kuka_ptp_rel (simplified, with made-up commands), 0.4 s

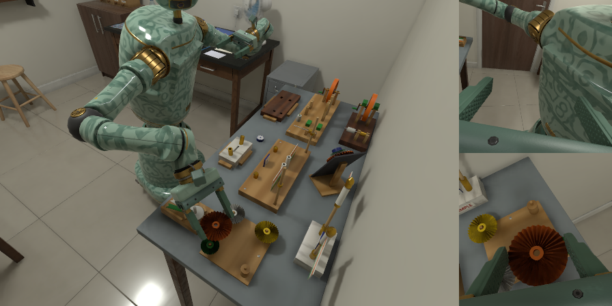R joints -26 80 54 94 -138 74 12, 523 -675 91, 57 -36 -74, -54 -84 -1, 75. L joints 75 36 -39 122 -69 89 -67, 351 43 230, -57 -78 -25, -81 58 4, 110. Torso joints 158. Camera 616 -964 597, -17 72 -68, 96 26 4

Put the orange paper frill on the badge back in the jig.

R: PTP_REL {A1 -2.65, A2 -13.39, A3 8.90, A4 17.82, A5 -9.41, A6 11.98, A7 -3.15}
R: GRIP(72.0)
L: PTP_REL {A1 0.03, A2 -0.05, A3 -0.06, A4 -0.06, A5 -0.03, A6 0.00, A7 0.00}
